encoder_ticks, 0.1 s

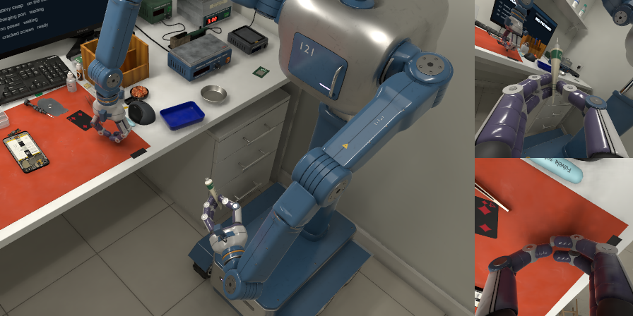R joints 114 40 91 -40 -22 -119, 475 -445 776, 0 1 -100, -50 87 1, 1, tips 0 -11 129, 12 8 131, -12 6 130. L joints 73 -4 45 69 -104 -38, 443 -23 843, -49 -87 8, -76 47 45, 2, tips 0 10 145, 12 -10 147, -12 -7 146. Torso joints 765. Camera 1042 473 1804, -56 -43 -71, -69 71 12
3348,2501,3084,1589,1793,692,1,0,-11,129,12,8,131,-12,6,130,2876,1997,2560,2830,868,1620,2,0,10,145,12,-10,147,-12,-7,146,765

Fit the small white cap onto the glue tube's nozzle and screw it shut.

3340,2497,3078,1601,1797,684,0,0,-8,128,12,4,129,-12,7,130,2876,1997,2560,2830,868,1620,0,0,-4,138,12,5,140,-12,3,142,765
